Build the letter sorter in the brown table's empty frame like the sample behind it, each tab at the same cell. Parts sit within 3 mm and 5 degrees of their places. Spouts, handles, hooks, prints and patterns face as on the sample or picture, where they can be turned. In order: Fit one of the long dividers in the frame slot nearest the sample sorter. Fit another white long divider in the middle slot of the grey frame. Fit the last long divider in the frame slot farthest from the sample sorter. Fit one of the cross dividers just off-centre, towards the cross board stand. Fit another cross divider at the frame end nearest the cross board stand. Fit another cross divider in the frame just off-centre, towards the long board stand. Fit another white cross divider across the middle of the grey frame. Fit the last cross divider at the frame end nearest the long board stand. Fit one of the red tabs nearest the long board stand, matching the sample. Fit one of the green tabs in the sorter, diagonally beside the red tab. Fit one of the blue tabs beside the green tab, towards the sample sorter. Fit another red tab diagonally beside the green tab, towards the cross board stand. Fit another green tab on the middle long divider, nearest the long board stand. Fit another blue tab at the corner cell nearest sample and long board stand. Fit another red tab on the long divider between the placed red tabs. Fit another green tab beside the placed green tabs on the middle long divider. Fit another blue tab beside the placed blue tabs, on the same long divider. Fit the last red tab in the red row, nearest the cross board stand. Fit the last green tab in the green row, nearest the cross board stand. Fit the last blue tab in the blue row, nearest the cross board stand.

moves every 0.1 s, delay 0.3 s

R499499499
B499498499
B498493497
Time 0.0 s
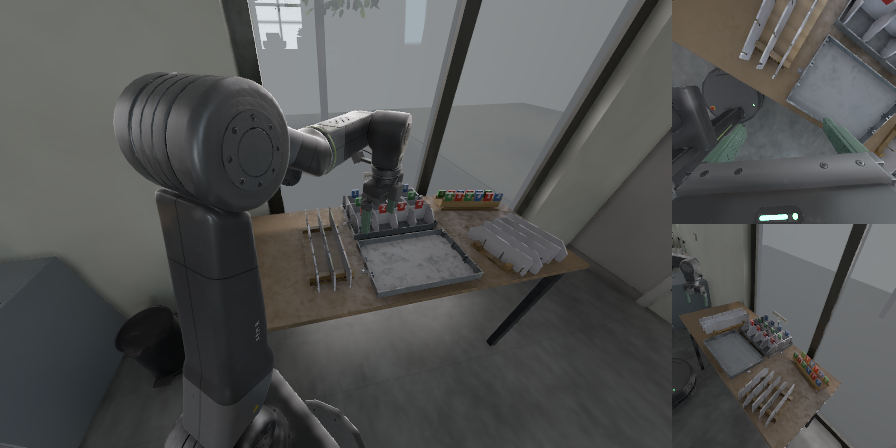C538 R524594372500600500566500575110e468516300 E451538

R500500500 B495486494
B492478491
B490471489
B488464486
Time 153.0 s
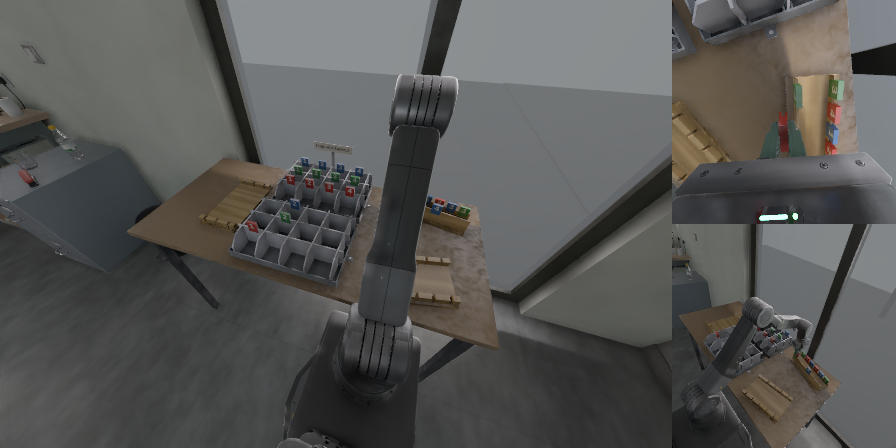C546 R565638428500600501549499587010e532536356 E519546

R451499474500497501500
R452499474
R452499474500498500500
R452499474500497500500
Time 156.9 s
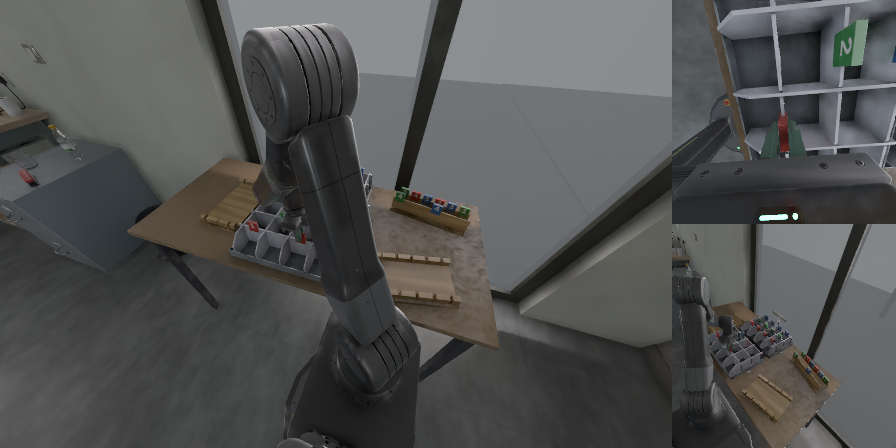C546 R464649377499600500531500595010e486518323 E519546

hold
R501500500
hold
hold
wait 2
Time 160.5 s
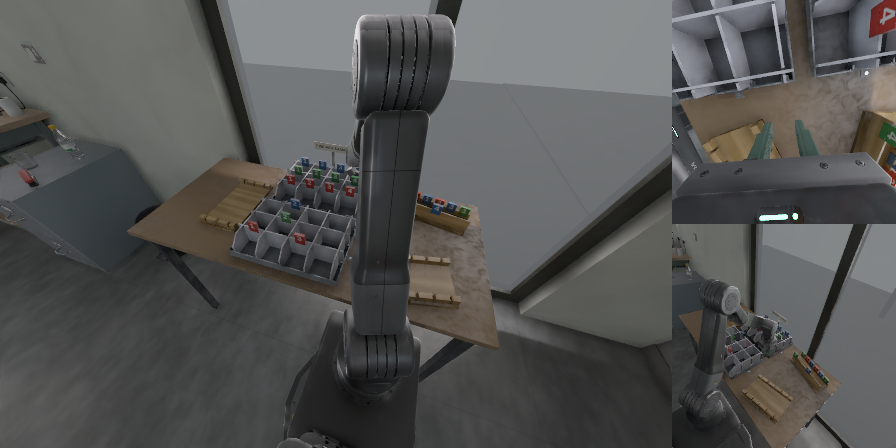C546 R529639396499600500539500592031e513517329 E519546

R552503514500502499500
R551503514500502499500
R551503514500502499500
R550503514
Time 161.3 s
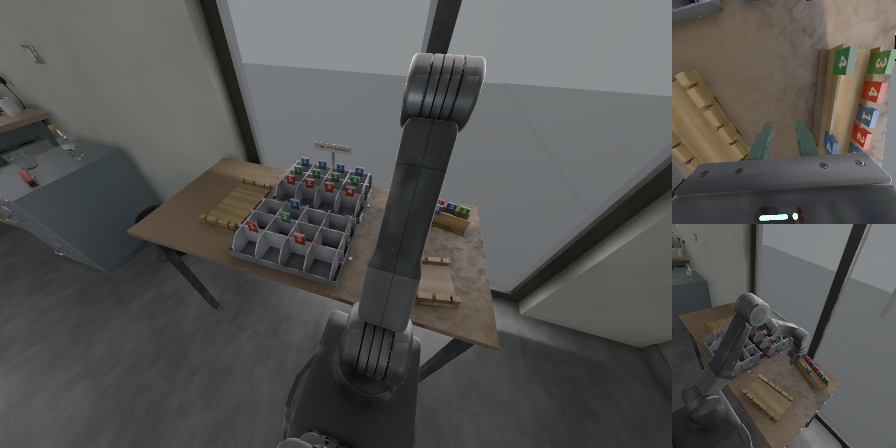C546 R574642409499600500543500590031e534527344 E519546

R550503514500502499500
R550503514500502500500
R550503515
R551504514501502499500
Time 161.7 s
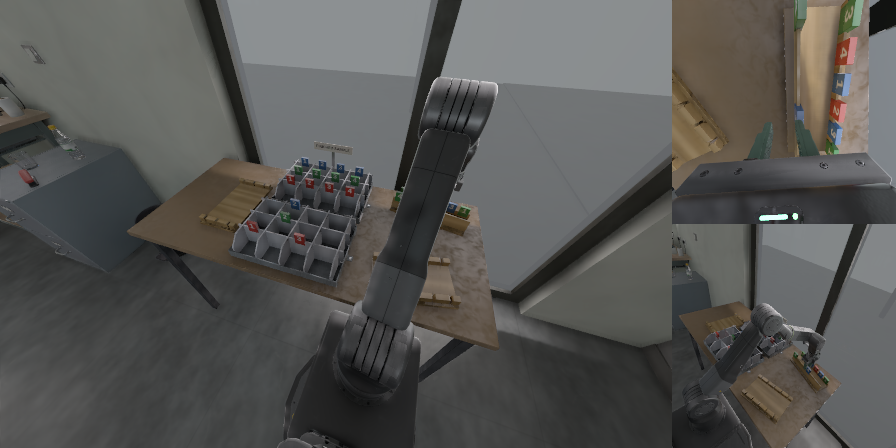C546 R597644415499600500546500589031e546536351 E519546

R548505513501502499500
R542507512
R530509509500501500500
R516509504
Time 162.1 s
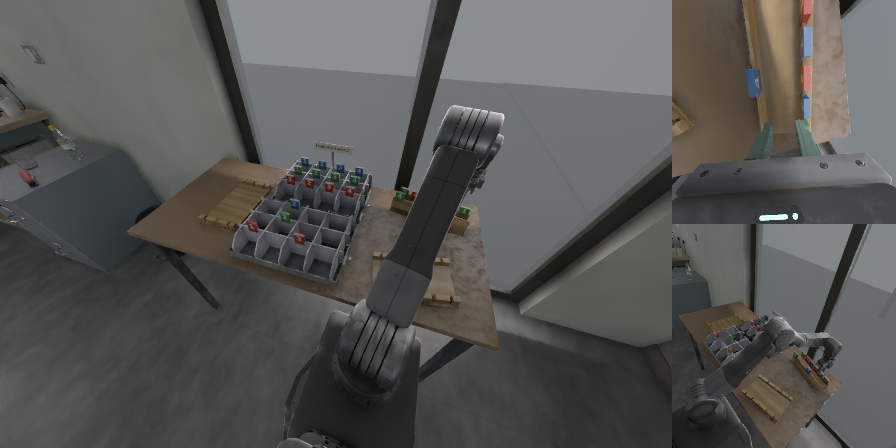C546 R619645422500600500549500587031e559550358 E519546

R506506501
R501502500
hold
hold
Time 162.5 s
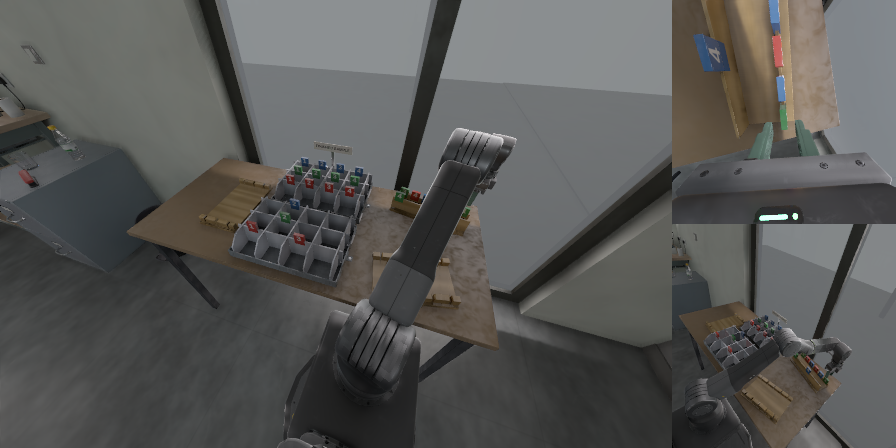C546 R630649425499600500550500587031e567563362 E519546

hold
hold
R497499499
hold
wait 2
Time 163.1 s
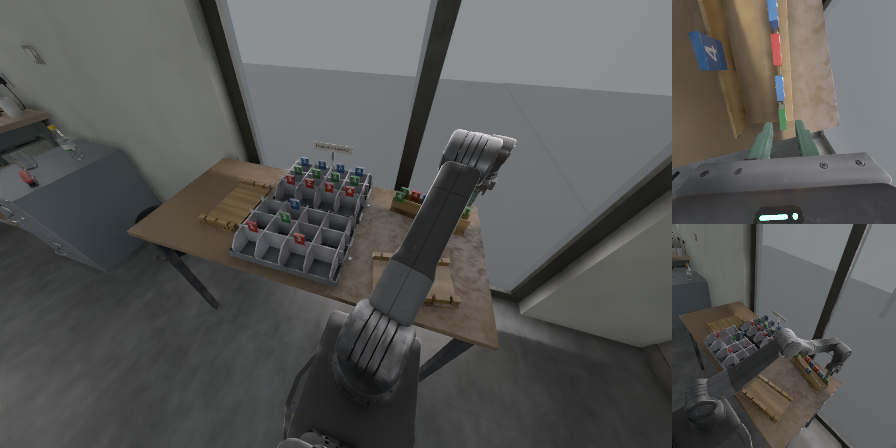C546 R630650425499600500550500587031e568563363 E519546

R498505499
R497512498
R498520498
R498524499
R499521499
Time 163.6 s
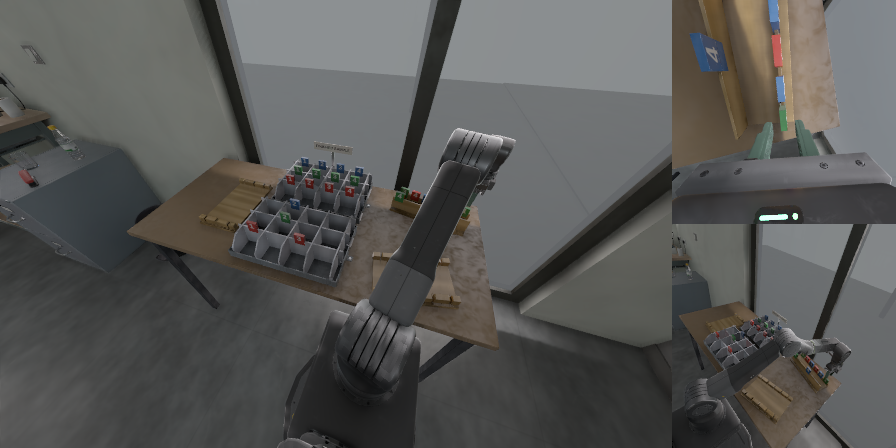C546 R630651425499600500550500587031e567563363 E519546

R499515499
R499508499
hold
hold
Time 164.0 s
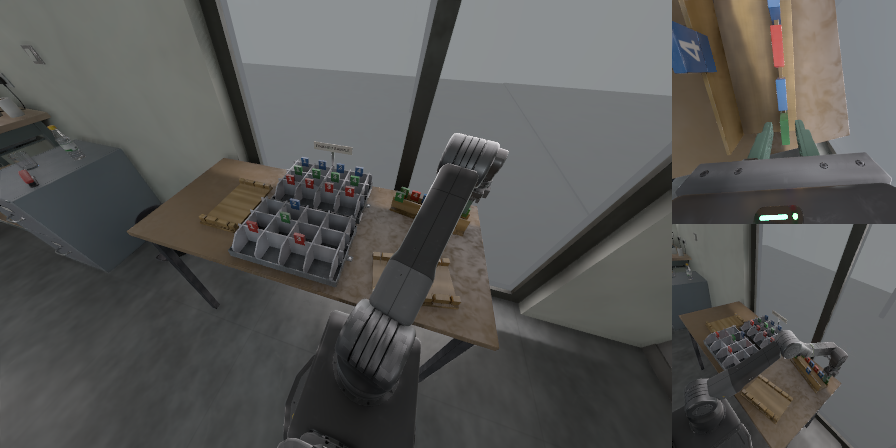C546 R629660425499600500550500587031e568566364 E519546

R499498499500500499469
hold
hold
R499499500
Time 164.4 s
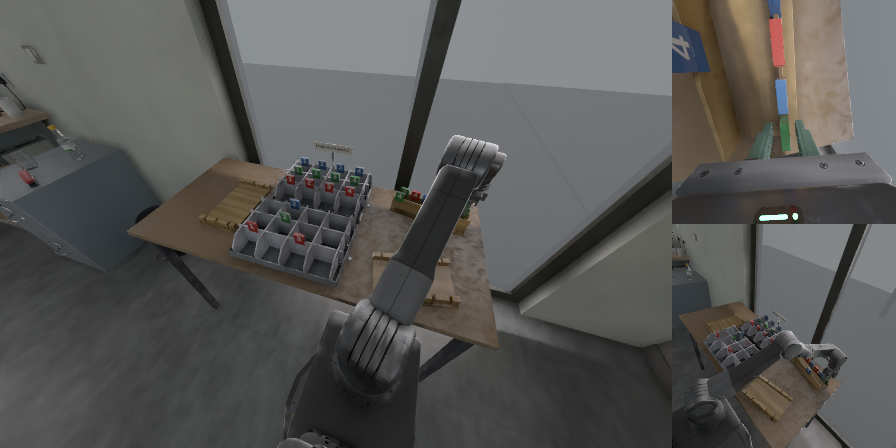C546 R629663425499600500550500587031e569567365 E519546

hold
hold
hold
hold
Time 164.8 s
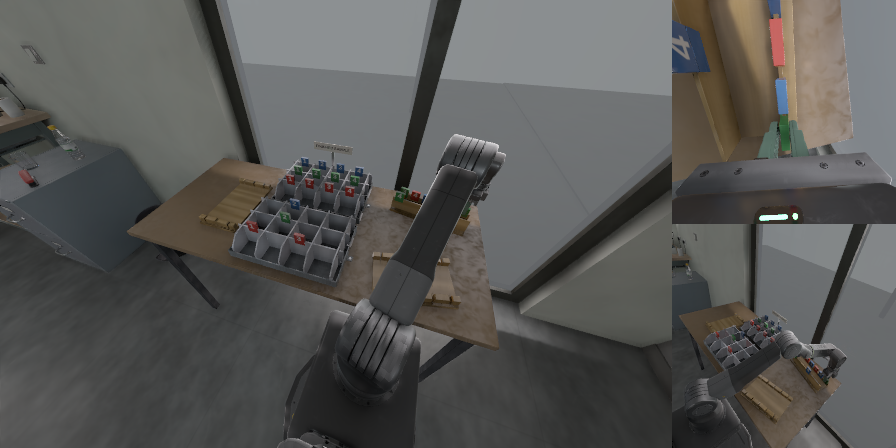C546 R629662425500600500550500587011e568567365 E519546

R499492500
R499483499
R499471499
R496464499
R484461498
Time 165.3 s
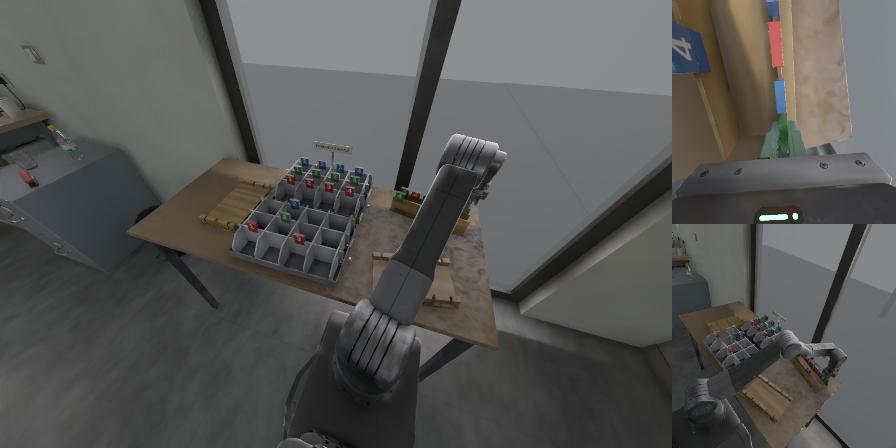C546 R629660425500600500550500587010e568567364 E519546

R469463497500499500500
R456472496500498500500
R449484496
R446493496500499501500
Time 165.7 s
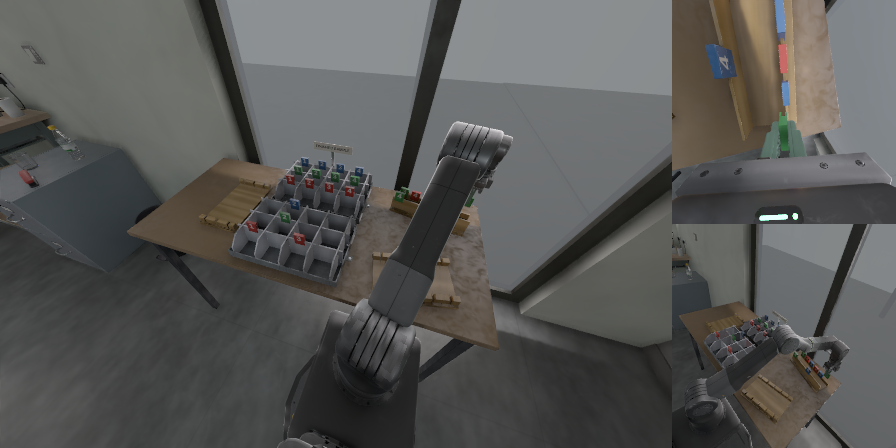C546 R625646424500600501550499587010e565559361 E519546

R446497495500498501500
R446498495500498500500
R446498495
R445498496500499500500
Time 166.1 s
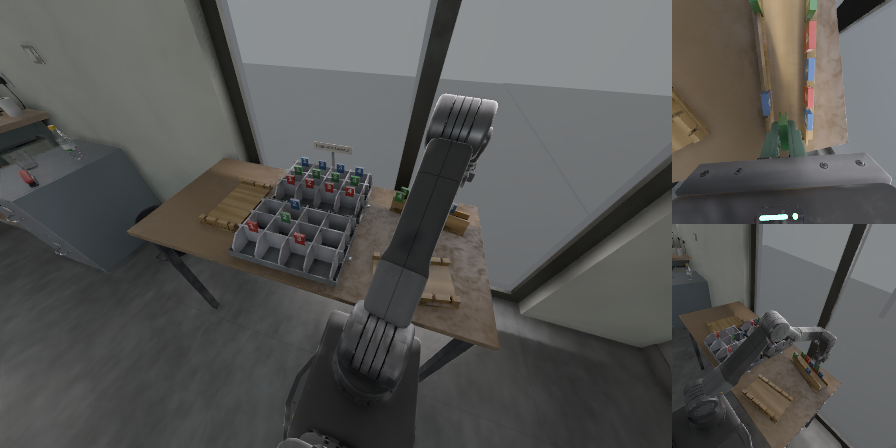C546 R603639423500600501548499588010e552544356 E519546

R446498496500498501500
R446498495500498501500
R446498495500498500500
R446498495
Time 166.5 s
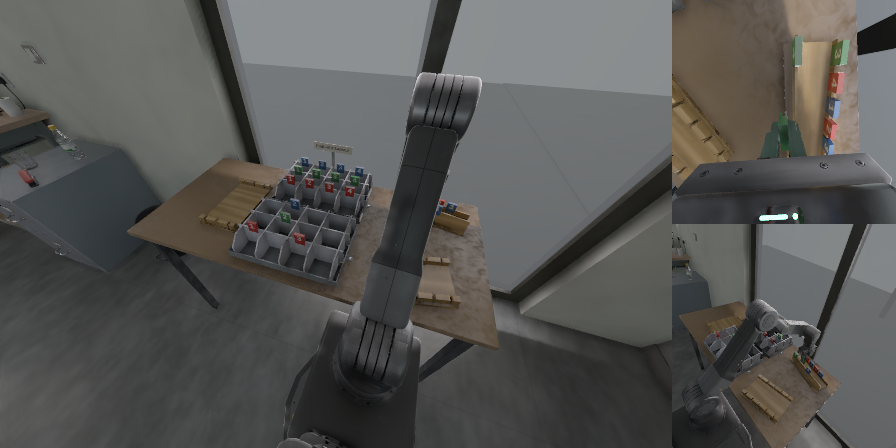C546 R580639421500600501546499589010e539535352 E519546

R446498495500499500500
R446499495500498501500
R446498495
R447498496500499501500
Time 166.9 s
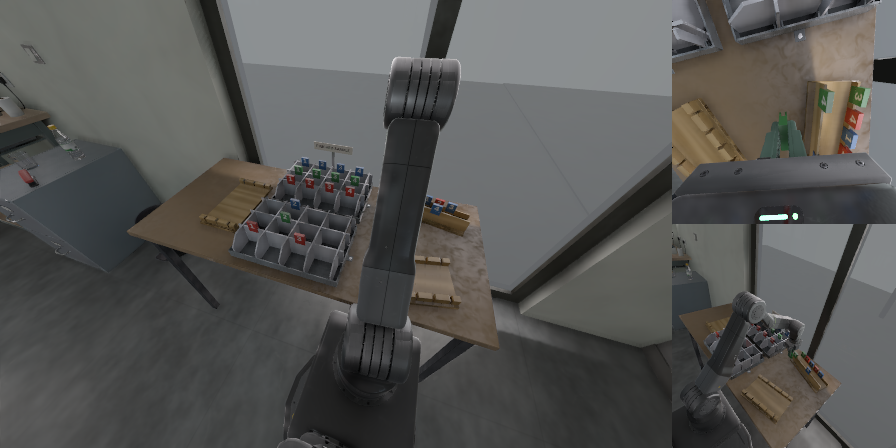C546 R556639419501600501543499590010e527529348 E519546

R447498496500498500500
R446499495
R446498495500499501500
R447498495500498501500
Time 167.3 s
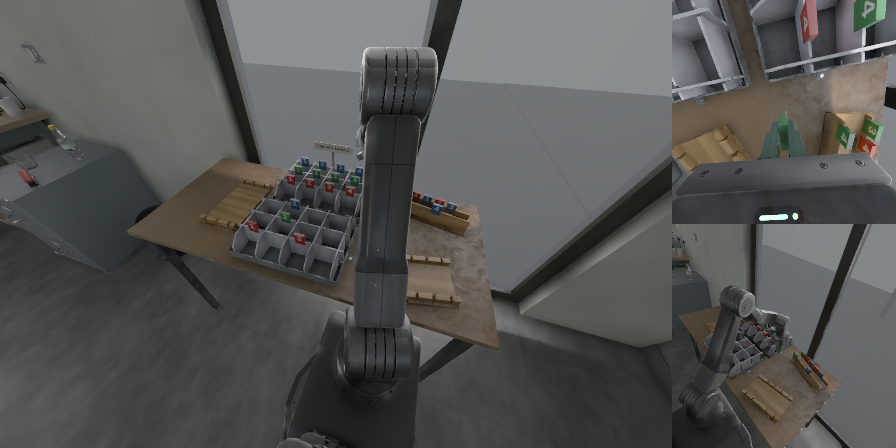C546 R533638418500600501541499591010e517525345 E519546

R447498495
R447498495500498500500
R447498495
R447499495500499501500
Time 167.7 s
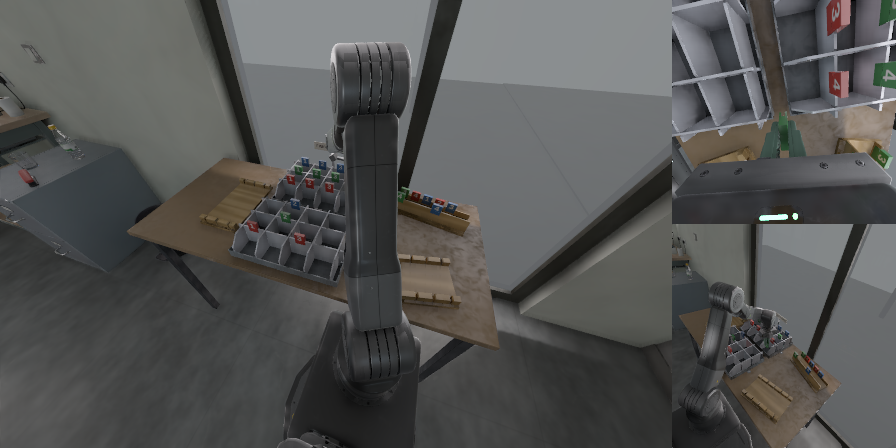C546 R510638416500600501539499592010e506524342 E519546

R447499495500498501500
R447498495
R447498494500499500500
R447498495500498501500
